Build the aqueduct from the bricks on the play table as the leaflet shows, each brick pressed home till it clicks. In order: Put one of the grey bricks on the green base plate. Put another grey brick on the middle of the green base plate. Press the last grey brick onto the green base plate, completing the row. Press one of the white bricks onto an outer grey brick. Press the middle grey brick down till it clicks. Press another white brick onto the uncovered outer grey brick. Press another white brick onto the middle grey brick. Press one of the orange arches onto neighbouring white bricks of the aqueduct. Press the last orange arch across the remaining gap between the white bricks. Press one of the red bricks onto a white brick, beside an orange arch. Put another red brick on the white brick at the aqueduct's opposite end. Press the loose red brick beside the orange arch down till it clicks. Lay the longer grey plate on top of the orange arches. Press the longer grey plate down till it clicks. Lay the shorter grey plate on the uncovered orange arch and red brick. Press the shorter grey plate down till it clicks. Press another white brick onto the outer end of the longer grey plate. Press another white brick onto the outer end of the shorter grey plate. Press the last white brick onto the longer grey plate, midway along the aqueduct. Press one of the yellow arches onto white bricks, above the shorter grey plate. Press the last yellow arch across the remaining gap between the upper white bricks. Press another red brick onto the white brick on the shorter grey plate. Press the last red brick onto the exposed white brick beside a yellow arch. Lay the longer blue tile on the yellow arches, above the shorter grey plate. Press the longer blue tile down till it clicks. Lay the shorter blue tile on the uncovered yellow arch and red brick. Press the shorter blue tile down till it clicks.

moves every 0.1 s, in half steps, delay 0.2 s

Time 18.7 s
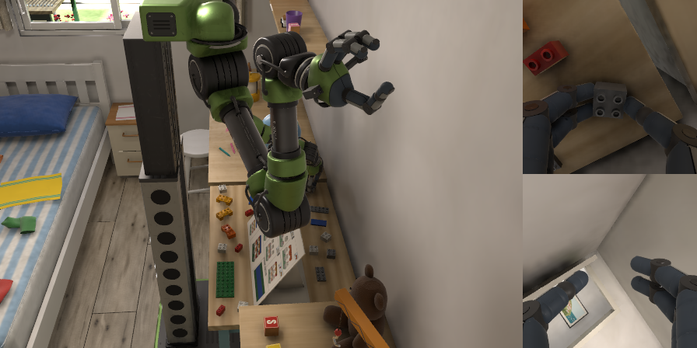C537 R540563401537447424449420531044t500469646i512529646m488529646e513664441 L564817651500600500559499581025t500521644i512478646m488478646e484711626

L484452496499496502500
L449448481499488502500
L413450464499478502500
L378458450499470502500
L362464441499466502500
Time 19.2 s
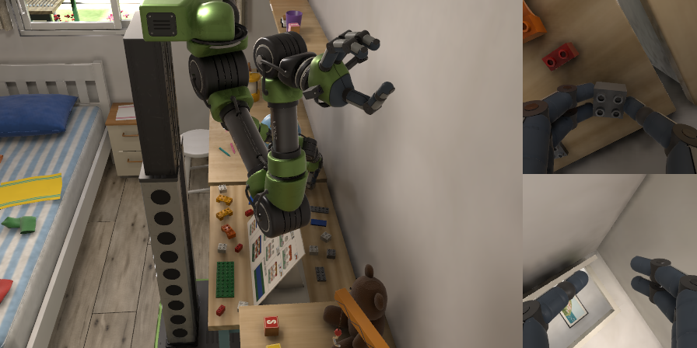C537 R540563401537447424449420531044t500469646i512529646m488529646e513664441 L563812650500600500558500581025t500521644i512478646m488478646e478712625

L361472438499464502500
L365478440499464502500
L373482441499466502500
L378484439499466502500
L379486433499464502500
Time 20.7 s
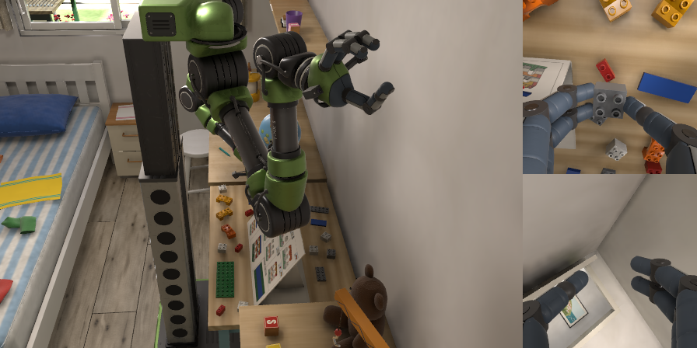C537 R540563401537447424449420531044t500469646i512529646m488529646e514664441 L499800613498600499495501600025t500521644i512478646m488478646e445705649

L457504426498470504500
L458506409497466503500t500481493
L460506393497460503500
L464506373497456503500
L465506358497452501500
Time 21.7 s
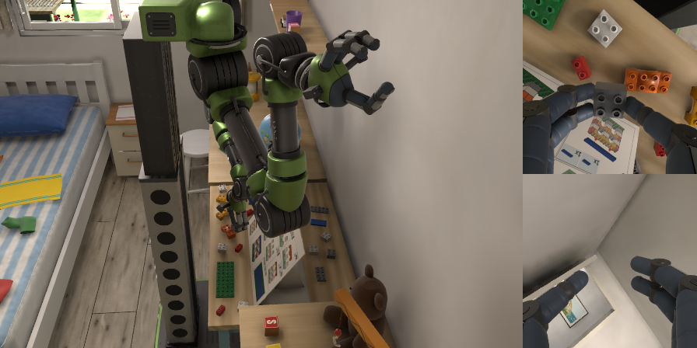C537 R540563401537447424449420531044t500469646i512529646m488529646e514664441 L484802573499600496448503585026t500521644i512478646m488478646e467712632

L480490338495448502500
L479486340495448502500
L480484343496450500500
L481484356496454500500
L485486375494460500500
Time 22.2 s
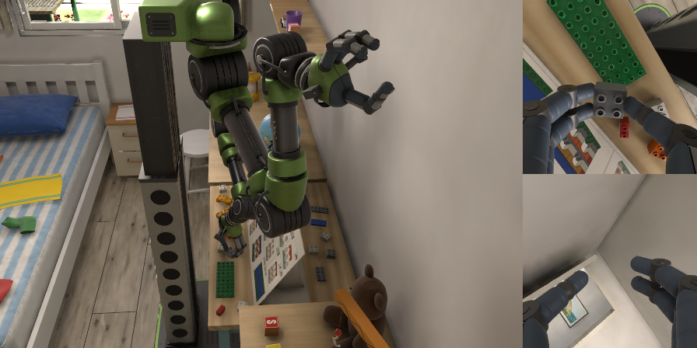C537 R540563401537447424449420531044t500469646i512529646m488529646e514664441 L480801536500600493418504557026t500521644i512478646m488478646e474710607

L488490402494470500500
L491492427496478500500
L494494456497486501500
hold
hold
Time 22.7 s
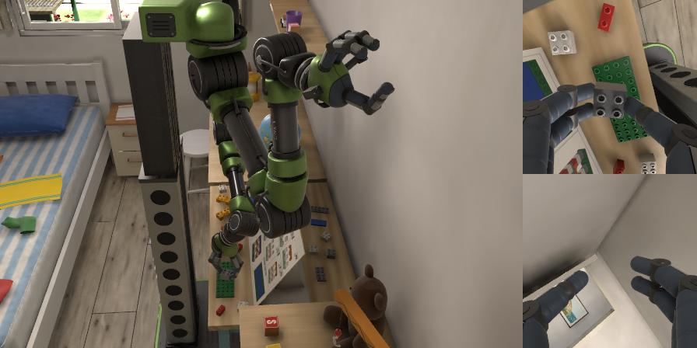C537 R540564401537447424449420531044t500469646i512529646m488529646e514664441 L477799513502600491406505535026t500521644i512478646m488478646e477704587

hold
hold
B500499503
B502496508
B502493512
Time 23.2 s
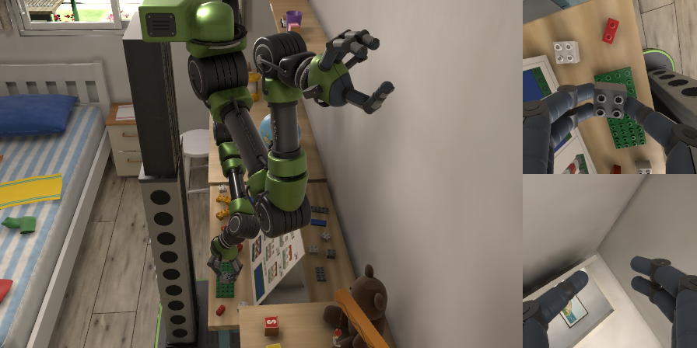C537 R540563401537447424449420531044t500469646i512529646m488529646e514664441 L477798509502600490405505530026t500521644i512478646m488478646e478703585

B502495509
hold
hold
hold
R491496509 L496498505
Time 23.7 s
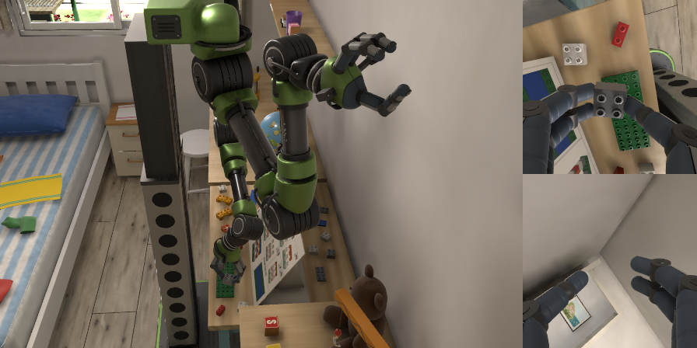C537 R545564400539447425448420530044t500469646i512529646m488529646e518664441 L480798507502600490404505528026t500521644i512478646m488478646e478703583

R497506503e497512501 L497506501e501506494
R499524497e497528501 L501522498e501520492
R501540498e498542499 L501538498e502538496
R498544499e498546499 L500544500e501546498
R497534503e498538499 L499536502e500538500
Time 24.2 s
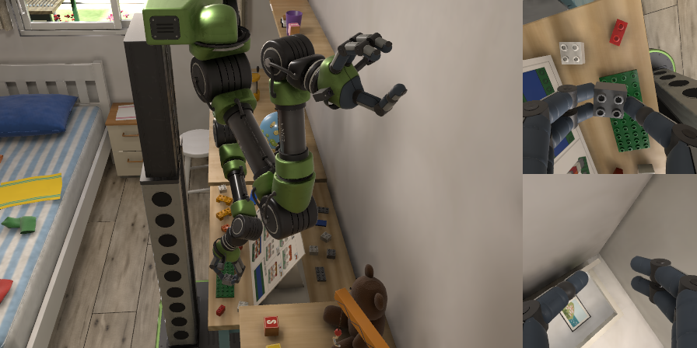C537 R544566402539447425448420530044t500469646i512529646m488529646e518665441 L479800507502599490404505528026t500521644i512478646m488478646e478704583

R495516507
hold
hold
hold
L497500501
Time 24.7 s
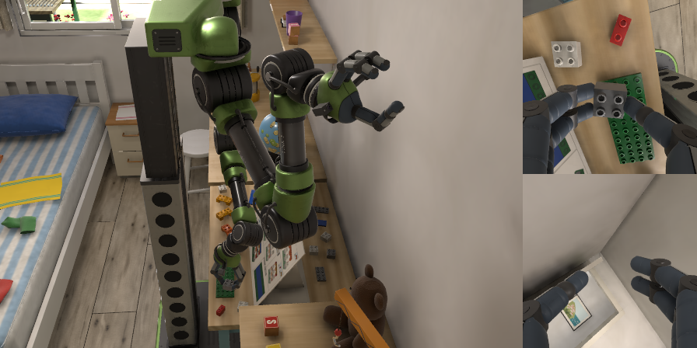C537 R545571402539447425448420530044t500469646i512529646m488529646e518672441 L479806507502600490404505528026t500521644i512478646m488478646e478711584

hold
hold
L493500501504486500500
L488502503508470501500
L481508503513452501500
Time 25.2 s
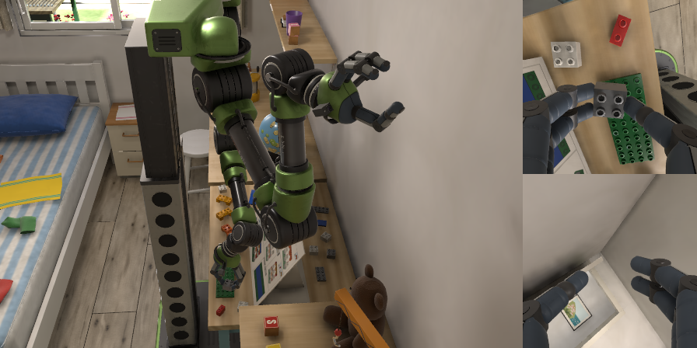C537 R545571401539447425448420530044t500469646i512529646m488529646e518672441 L479806507502600490404505528026t500521644i512478646m488478646e478711583

L479516504514442502500
L481528503512452503500
L488538501505470502500
L495534502502486501500
hold
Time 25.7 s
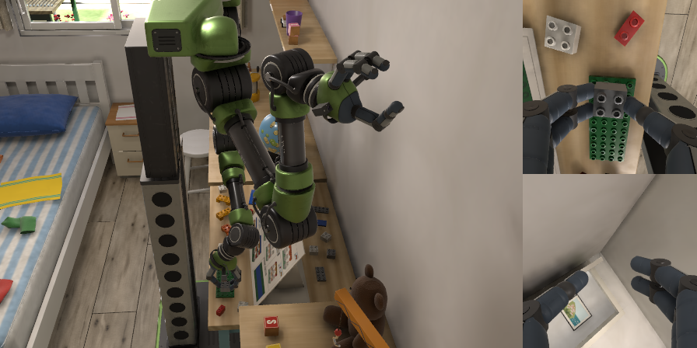C537 R545571402539447425448420530044t500469646i512529646m488529646e518672441 L476809508503600500400503497026t500521644i512478646m488478646e477710583

hold
hold
hold
L497504507500504500500t500482494
L496510509500506500500
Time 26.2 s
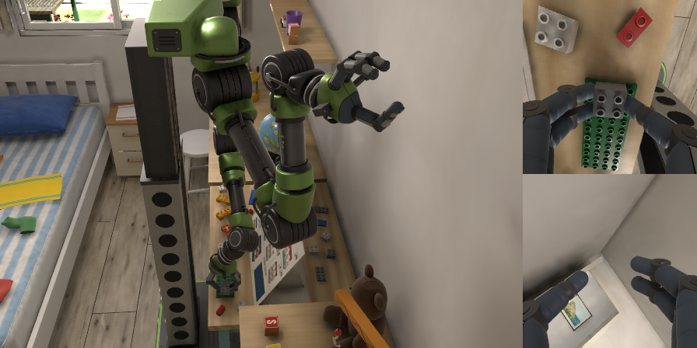C537 R545571401539447425448420530044t500469646i512529646m488529646e518672441 L476813508502600500400502493026t500521644i512478646m488478646e478709580

L496512509500506500500
L498508505500504500500
L498506504
L499506502i500517494m500517494
L499510502
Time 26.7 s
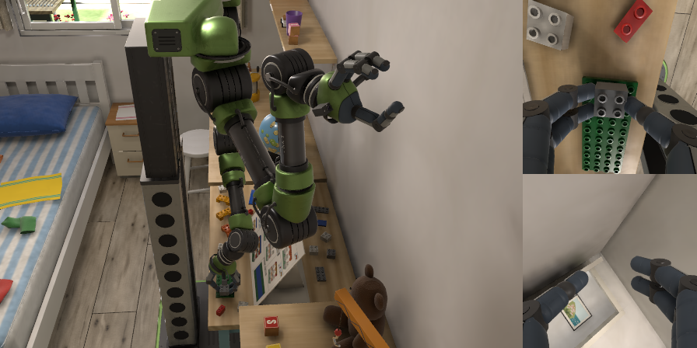C537 R545571401539447425448420530044t500469646i512529646m488529646e518672441 L476814509502600500400502496026t500522645i512479646m488479646e478708579

L498514504
L498518504
L498520505
Lt500479492i500516495m500516495
L498518505
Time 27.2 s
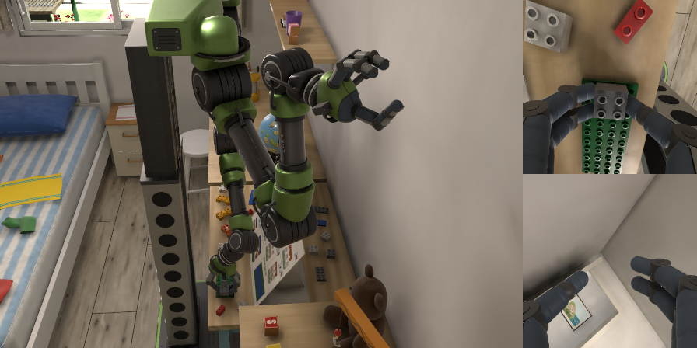C537 R545571402539447425448420530044t500469646i512529646m488529646e518672441 L476815508502600500400502496025t500522645i512479646m488479646e479707576

Lt500477491i500517495m500517495
Lt500477490i500519494m500519494
Lt500476490
Lt500476489i500520493m500520493
L498512505t500474489i500521493m500521493
L497504503
L497498503t500474489
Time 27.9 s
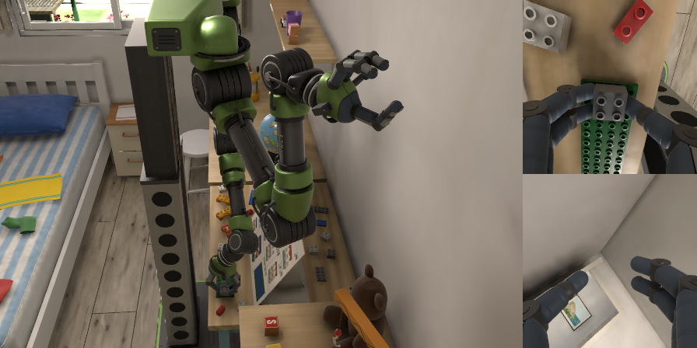C537 R544571402539447425448420530044t500469646i512529646m488529646e518672441 L475816508502600500400502496025t500521644i512479645m488479645e479706575

L497492503
L497492503
hold
L498494504
hold
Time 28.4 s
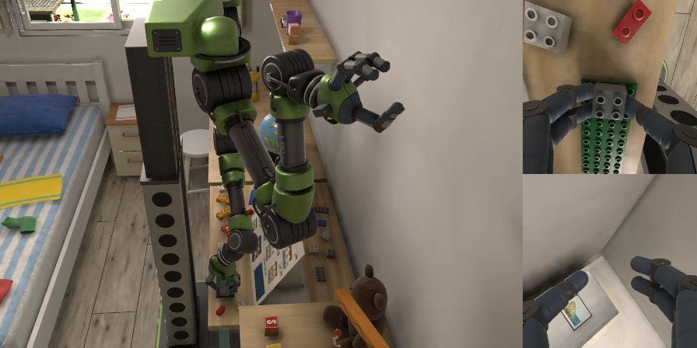C537 R545571401539447425448420530044t500469646i512529646m488529646e518672441 L475815508502600500400502496025t500520644i512478646m488478646e478708577

Lt500476490
hold
hold
L499500502499500497500
L499502502
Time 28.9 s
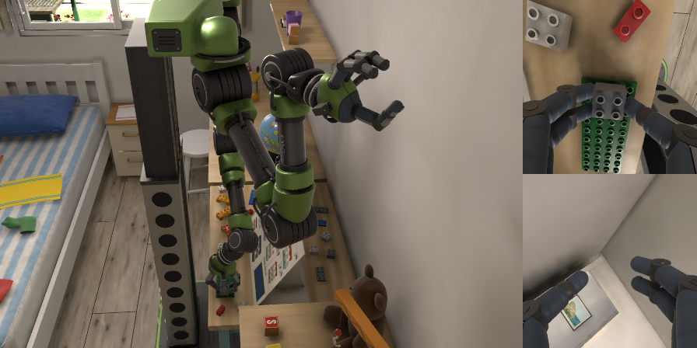C537 R545571402539447425448420530044t500469646i512529646m488529646e518672441 L475814509502600500400502496025t500520644i512478646m488478646e478708578

L498502504499498497500
L499504502
L499504502
L497506501
L497508501
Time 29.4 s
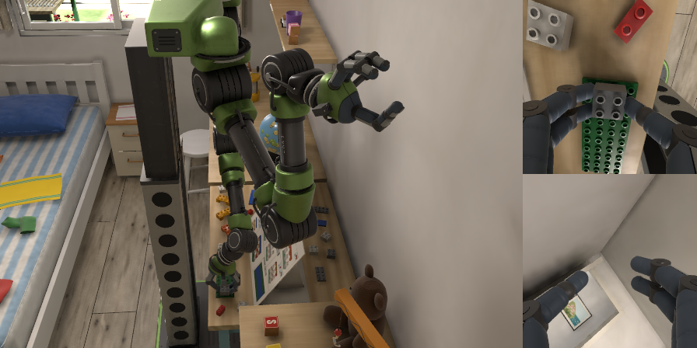C537 R545571402539447425448420530044t500469646i512529646m488529646e518672441 L475815509503600500400503496025t500520644i512478646m488478646e478708579

L497512503
L498512504
L498512504
L498510504t500477491
hold
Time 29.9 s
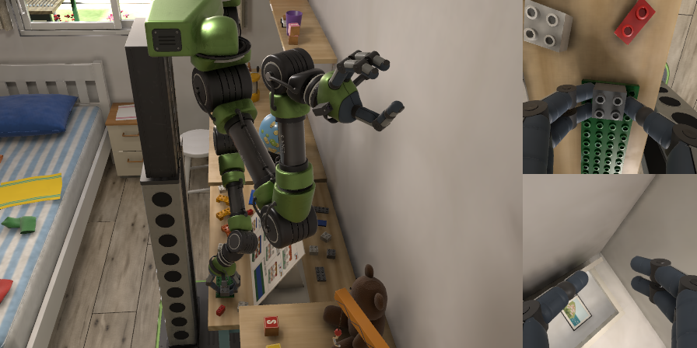C537 R545571402539447425448420530044t500469646i512529646m488529646e518672441 L476816508503600500400503495025t500520644i512478646m488478646e478707577

hold
hold
L498514504
L498516505
hold
Lt500476490
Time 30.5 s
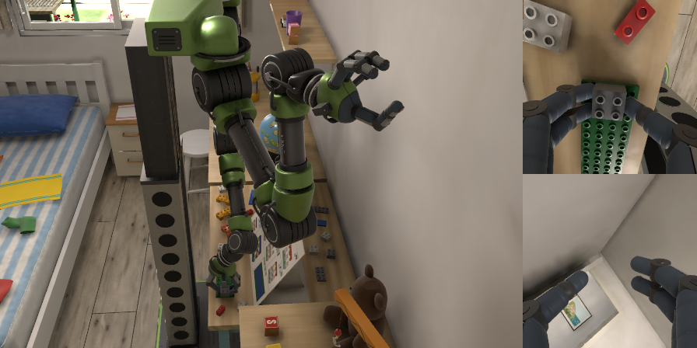C537 R545571402539447425448420530044t500469646i512529646m488529646e518672441 L476816508503600500400503495025t500520643i512478646m488478646e479707576

hold
hold
L498508504t500487496i500511497m500511497
L497502503t500500501i500501500m500501500
L497500503t500502500i500499500m500499500
Lt500503500i500498500m500498500
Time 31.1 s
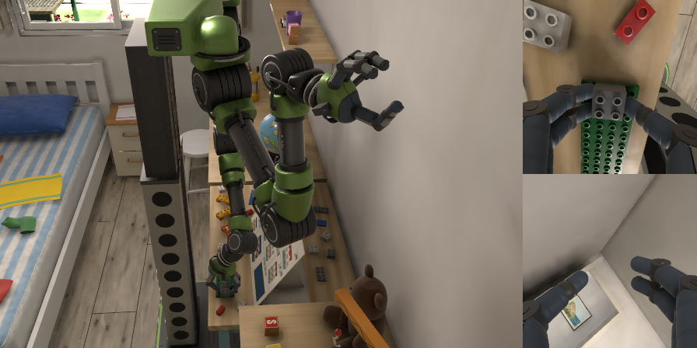C537 R545571402539447425448420530044t500469646i512529646m488529646e518672441 L476816508503600500400503495025t500520643i512478646m488478646e478706576

Lt500504500i500497500m500497500
Lt500507501i500495500m500495500
Lt500509502i500494500m500494500
Lt500510502m500496500
L499494502t500505501
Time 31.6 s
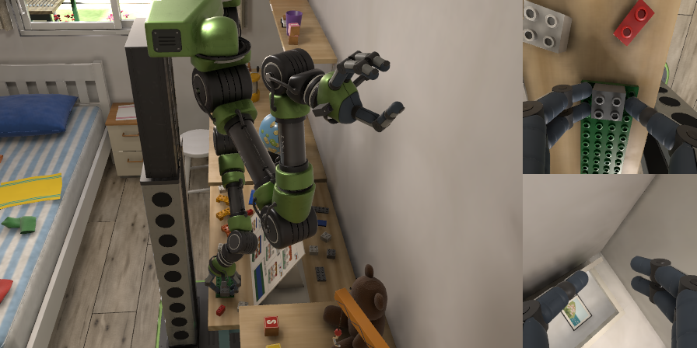C537 R545571401539447425448420530044t500469646i512529646m488529646e518672441 L475816508503600500400503495033t500524644i512474646m488474646e478707577

L499482502t500501500
L500464504t500499500
L501446512500496500500i500500501
L509434535500482500500i500501500
L519432572501462498500i500501500
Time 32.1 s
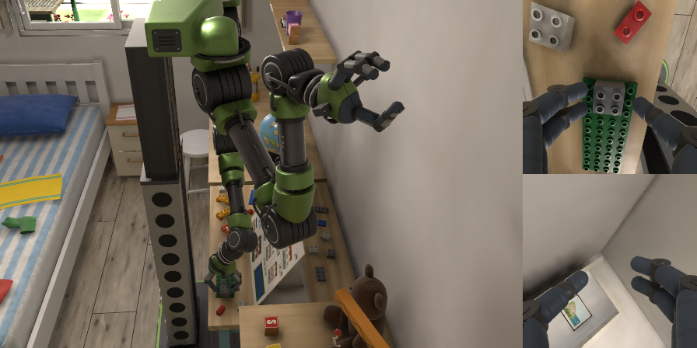C537 R545571401539447425448420530044t500469646i512529646m488529646e518672441 L475813508503600500400503495045t500532645i512469646m488470646e478709580

L528436611502442501500
L533440637502428501500
L537444648504422502500
L538446652504418502500
L539448653503416503500
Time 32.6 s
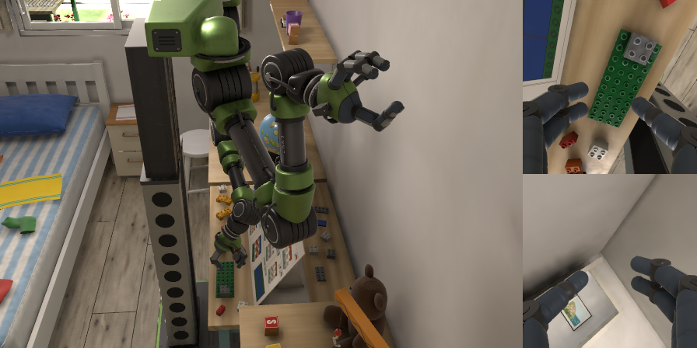C537 R545571402539447425448420530044t500469646i512529646m488529646e518672441 L480800526503600502407503464044t500531645i512470647m488470646e474718607

L539450653503412503500
L539450653503412503500
L539450653503412503500
L539452655501416503500
L539454655502418501500
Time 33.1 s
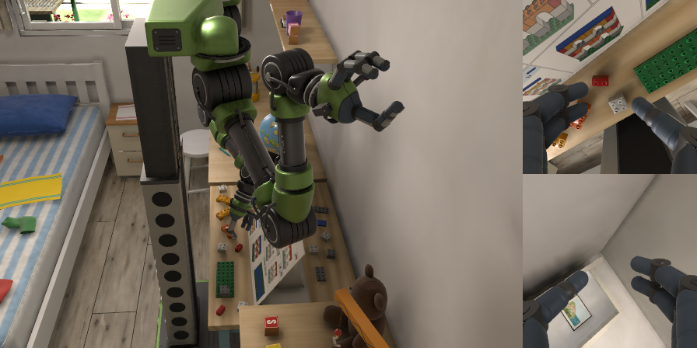C537 R545571402539447425448420530044t500469646i512529646m488529646e518672441 L488790553499600504438502421044t500531645i512470647m488470646e460718640

L538458650502420501500
L536460641502422501500
L534466631501422503500
L532472621501418503500
L530480610501414503500
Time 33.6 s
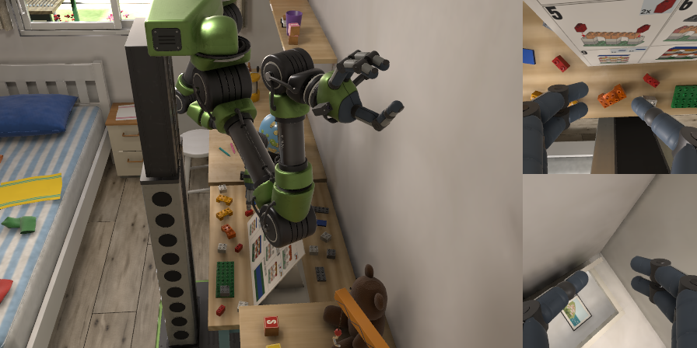C537 R545571402539447425448420530044t500469646i512529646m488529646e518672441 L497780586494600501497501400044t500531645i512470647m488470646e432708650

L530490596499412502500
L526500579500418500500
L525508561500428500500
L523518547500438500500
L523526537499446502500
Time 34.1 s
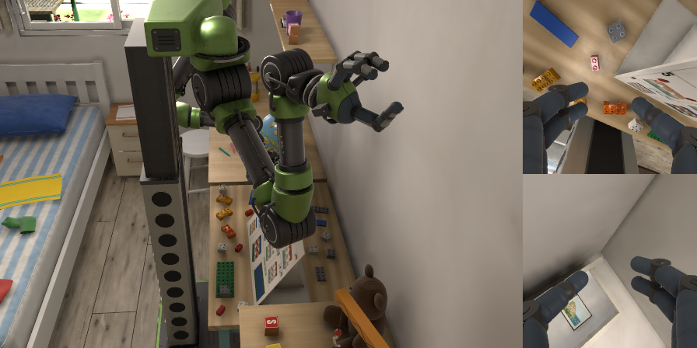C537 R544571401539447425448420530044t500469646i512529646m488529646e518672441 L503777606492600496552501415044t500531645i512470647m488470646e414702624

L525534528499452502500
L529542524500460500500
L531552518500466500500
L533562515498472499500
L534570508498476499500
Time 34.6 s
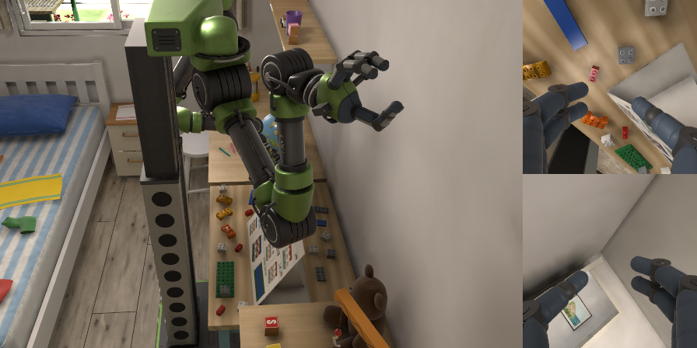C537 R544571402539447425448420530044t500469646i512529646m488529646e518672441 L508783612493599493579501439044t500531645i512470647m488470646e416703615

L531574503498482499500
L529574500498486499500
L522572494
L514566493498494499500
L505558489
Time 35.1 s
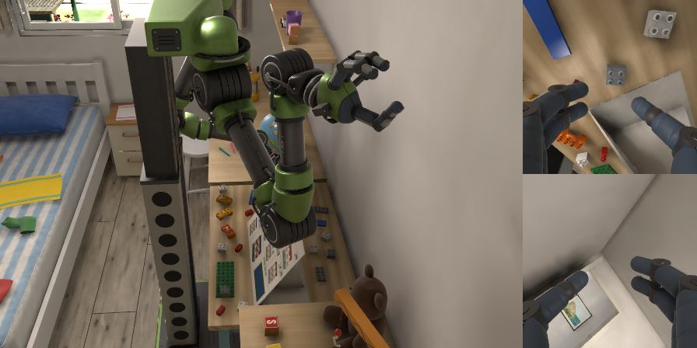C537 R545571402539447425448420530044t500469646i512529646m488529646e518672441 L515797613494599490587500451044t500531645i512470647m488470646e423708617

L499546488
L494532489
L492520492
hold
hold
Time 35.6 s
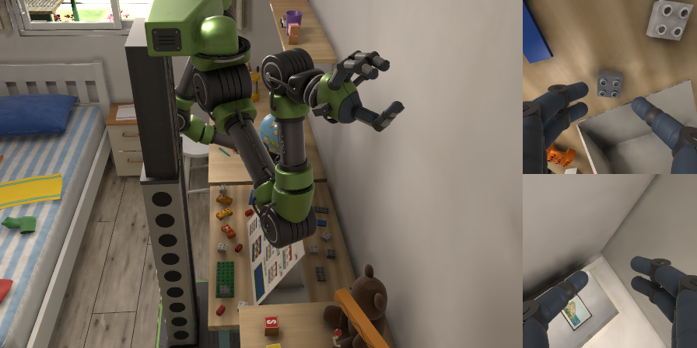C537 R545571402539447425448420530044t500469646i512529646m488529646e518672441 L516808610495599490588500453044t500531645i512470647m488470646e428710621

hold
L497500501
hold
L497504501
L497518501499500502500
L497536501
L499544502
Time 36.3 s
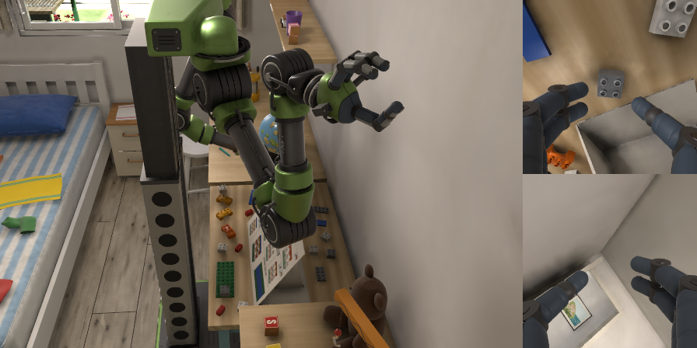C537 R545571402539447425448420530044t500469646i512529646m488529646e518672441 L516809610495599490588500453044t500531645i512470647m488470646e428710621

L499544502t500496500i500504500m500504500
L499532502t500488500i500512500m500511500
L497522501t500498500i500502500m500502500
Lt500489497i500509498m500509498
Lt500500501i500505500m500505500
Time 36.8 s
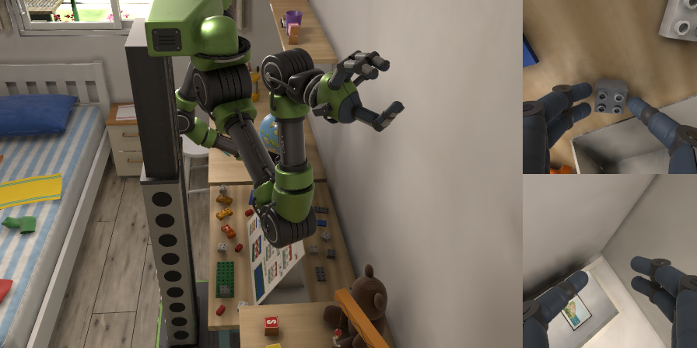C537 R545571402539447425448420530044t500469646i512529646m488529646e518672441 L516817610494599490588501453032t500525645i512476647m488476646e432712621

Lt500501500i500504500m500504500
Lt500493498i500505499m500504499
Lt500481492i500511495m500511496
Lt500472488i500518493m500517494
L499500502t500475489m500518493
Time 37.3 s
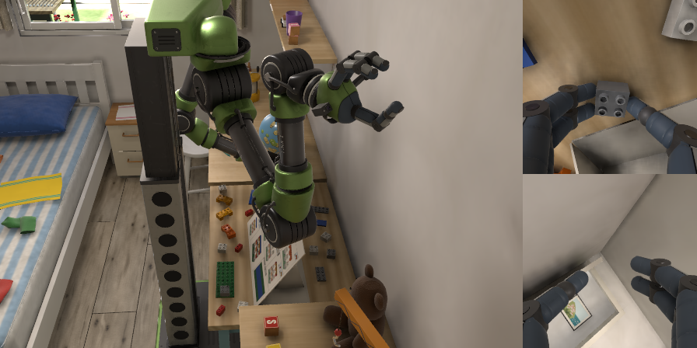C537 R545571402539447425448420530044t500469646i512529646m488529646e518672441 L515817610494599490588500453028t500524645i512479646m488479646e433712622

Lt500475489i500521492m500520492
L499496502
L499490502
L500480504
L502472505
L505466509500506500500
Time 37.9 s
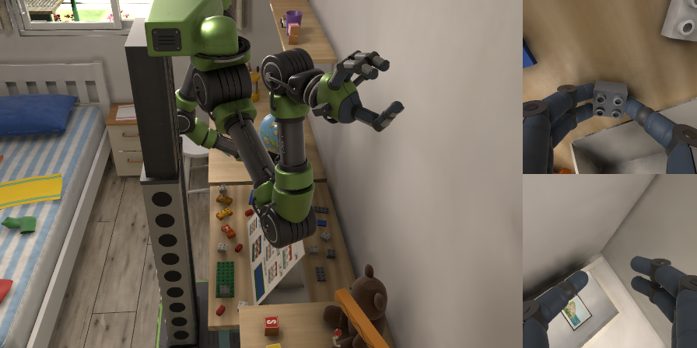C537 R545571402539447425448420530044t500469646i512529646m488529646e518672441 L515817610494599490588501453025t500521644i512479646m488478646e433712621

L508460512500518500500
L508462517500532500500
L508470517498544499500
L506482516500550500500
L504488515500554500500
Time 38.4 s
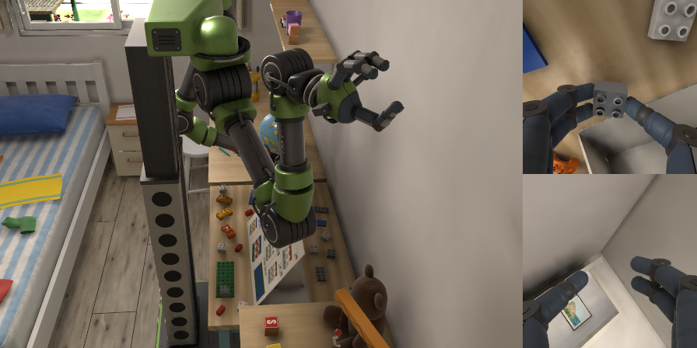C537 R545571402539447425448420530044t500469646i512529646m488529646e518672441 L517810611493599490584501446025t500521644i512479646m488478646e431712619

L502490516500556500500
L500492515499558502500
L498492514499556502500
L494492513499556502500
L493492512500554500500
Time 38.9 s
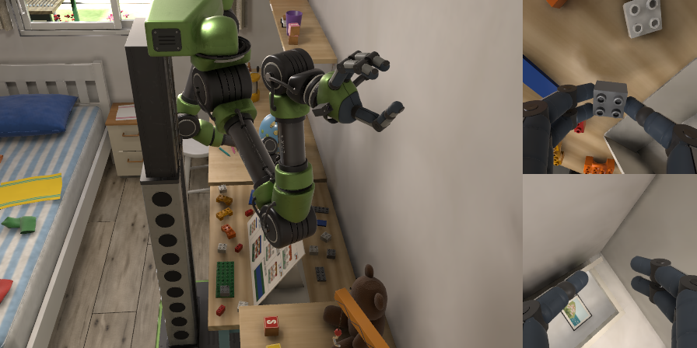C537 R545571402539447425448420530044t500469646i512529646m488529646e518672441 L518807614491599493562500421025t500521644i512479646m488478646e437714616

L491492511500552500500
L487490510500552500500
L483488510500550500500
L475488507500550500500
L469486506500548500500
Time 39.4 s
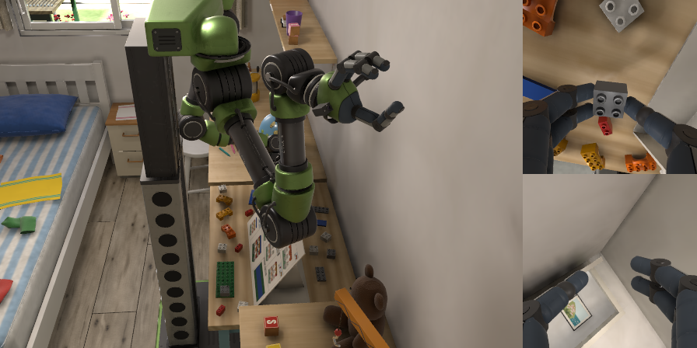C537 R545571402539447425448420530044t500469646i512529646m488529646e518672441 L516806617488599498524501403025t500521644i512479646m488478646e442715616

L460484502499548502500
L448480499501546503500
L437478494502546501500
L426476485502544501500
L423476477500542500500
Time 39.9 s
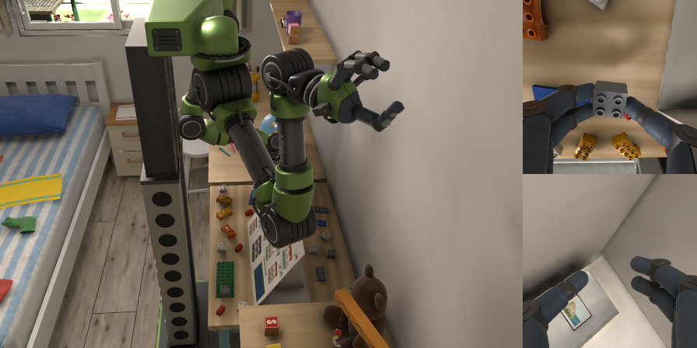C537 R545571402539447425448420530044t500469646i512529646m488529646e518672441 L510803617488599502489501401025t500521644i512479646m488478646e441715616

L430478471500536500500
L438482466500530500500
L448488459500528500500
L452492446500530500500
L455494430500534500500
